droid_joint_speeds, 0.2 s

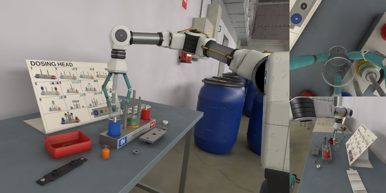R joints 117 25 -108 78 -71 85 48, 613 -52 97, 0 0 -100, -100 -1 0, 47, tips 0 -29 199, 26 15 200, -27 16 199. Torso joints 257. Base. Camera 113 584 308, 48 -85 -19, -86 -51 9

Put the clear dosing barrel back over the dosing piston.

[0.38, 0.03, 0.08, 0.05, 0.25, 0.31, 0.89, 0.82, 0.000, 0.000, 0.000, 0.000, 0.000, 0.000, 0.000, 0.000, 0.000, 0.000, 0.000, 0.000, 0.00]
